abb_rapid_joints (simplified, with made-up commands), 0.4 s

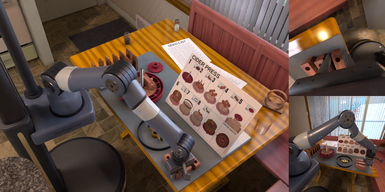R joints 59 69 56 0 56 32, 364 -504 788, 0 0 -100, -100 3 0, 42. Torso joints 513. Base. Camera -15 -916 1862, 32 60 -73, 88 -48 0
MoveAbsJ [58.9,68.9,55.7,0.1,55.6,32.5], v10, fine, tool0;
g_MoveTo 41.9;
Set_torso [513.0];
Set_base [0.0,0.0,0.0];

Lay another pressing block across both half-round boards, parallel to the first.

g_MoveTo 18.2;
Set_base [-0.2,0.0,0.0];
